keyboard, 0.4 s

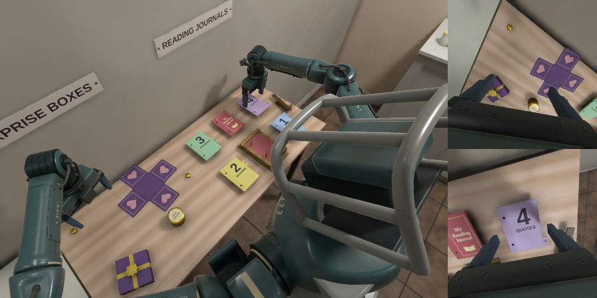R 119 760 800, 2 100 0, 69 -1 73, 99. L -366 637 261, -1 100 1, 39 0 92, 110. Base. Camera 822, -1 82 57, 100 1 0

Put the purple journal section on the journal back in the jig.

R> a1 f7 x8
